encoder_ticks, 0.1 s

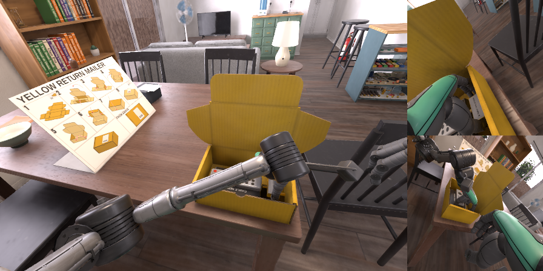R joints 43 59 -11 112 99 -76 -33, 503 -214 889, 7 21 -97, 41 88 22, 34, tips 15 22 124, 21 71 125, 4 71 125, -13 72 122, -27 74 110. L joints 64 14 -58 105 17 -99 60, 541 -25 785, 0 1 -100, -100 0 0, 50, tips 15 -13 125, 23 -78 125, 6 -78 125, -10 -43 56, -22 -42 51. Torso joints 139. Base. Head 18 22. Camera 208 28 1187, 75 29 -60, 30 -95 -8
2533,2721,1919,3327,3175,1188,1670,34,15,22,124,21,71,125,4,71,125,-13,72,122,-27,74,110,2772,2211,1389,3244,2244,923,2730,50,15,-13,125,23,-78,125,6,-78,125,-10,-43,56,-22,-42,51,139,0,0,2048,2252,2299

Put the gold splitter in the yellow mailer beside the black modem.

2533,2721,1919,3327,3175,1188,1670,34,16,22,124,21,71,125,4,71,125,-13,71,121,-27,74,110,2759,2216,1382,3241,2234,940,2733,36,16,-25,123,23,-72,124,6,-72,124,-10,-44,56,-22,-42,51,139,0,0,2048,2252,2300
